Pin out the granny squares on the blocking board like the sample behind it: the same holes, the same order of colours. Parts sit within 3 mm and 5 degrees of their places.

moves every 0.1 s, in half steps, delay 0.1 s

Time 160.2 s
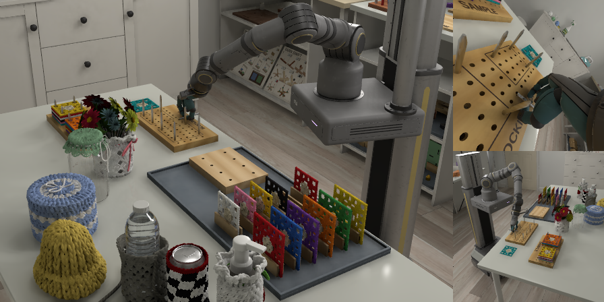C527 R471705704500600500446500584008t514525590i514556591m505537558e546615653

R499492502i500499500
R499478502i500497501
R499458502
R500436500
R500422500i500499500
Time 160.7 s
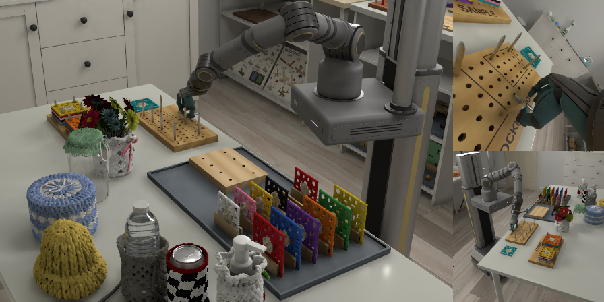C527 R471700704500600500446500584011t514523590i514557592m505537562e548612654

R500414500
R499428502
R499456502
hold
hold
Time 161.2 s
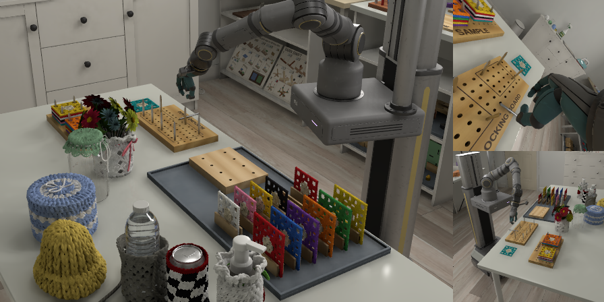C527 R471686704500600500446500584010t514523590i514556592m505537562e552605655

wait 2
Rt500497504i499503505
Rt500489511i498513511
Rt501478514i498525512
Rt500473510i500525507
Rt499477503i501519501
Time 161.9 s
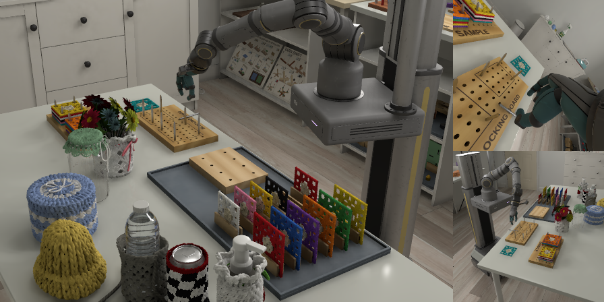C527 R471686704500600500446500584028t515513601i512570603m505537562e552605655

Rt498486499
hold
hold
R500470500
R499442502
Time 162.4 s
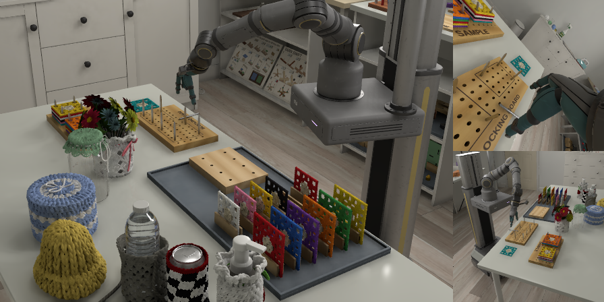C527 R471686704500600500446500584060t513490603i513589604m505537562e552605655

R499422502
R499426502
R500450500
hold
R500492500
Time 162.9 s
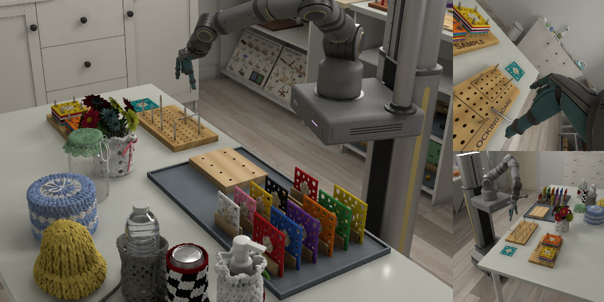C527 R471673704500600500446500584061t513490603i513589604m505537562e556600656

R499498502
hold
hold
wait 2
B499494500
B497485500
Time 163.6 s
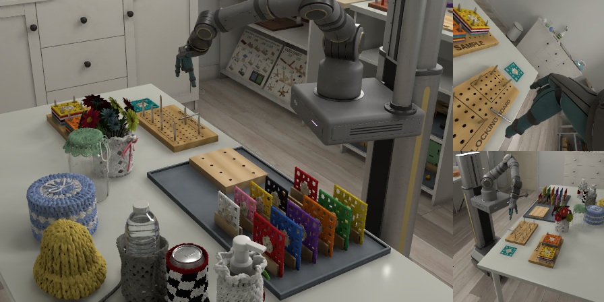C527 R471672704500600500446500584061t513490603i513589604m505537562e556600656

B495473500
B493463501
B491453501
B489446501
B488440500
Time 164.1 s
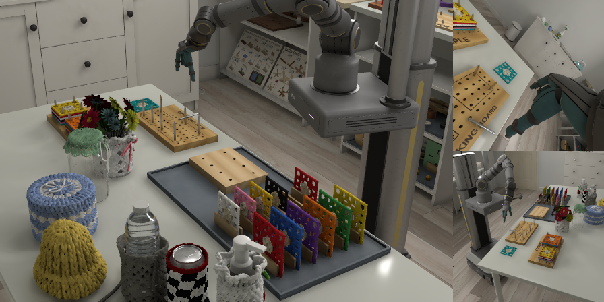C527 R470672719500600500446500584061t513490603i513589604m505537562e555600672

B488435501
B488433501
B487433501
B487436501
B488439501
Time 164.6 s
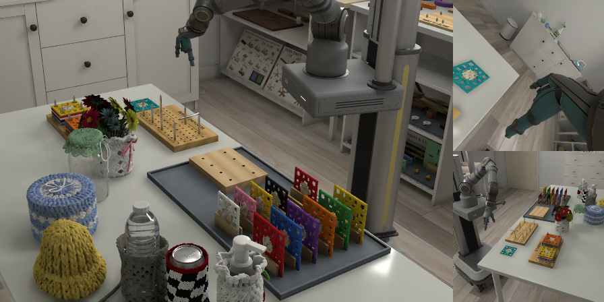C527 R468672754500600500446500584061t513490603i513589604m505537562e554600706

B490445501
B491452500
B493461500
B494471500
B496483501
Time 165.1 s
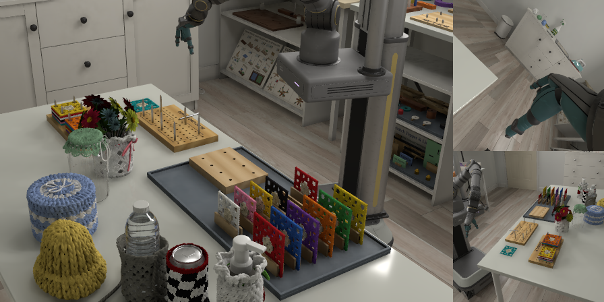C527 R466672782500600500446500584061t513490603i513589604m505537562e552600734

B499493500
hold
hold
hold
hold
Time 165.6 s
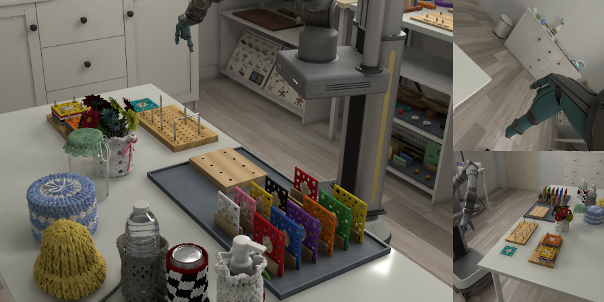C527 R465672786500600500446500584061t513490603i513589604m505537562e551600739

hold
R504506480498500504500t500508501i500497501
R511512455496496509500t500513501i500492501
R518520414493482527500t500515501i500489501
R521522385486468546500t500512500i500486500
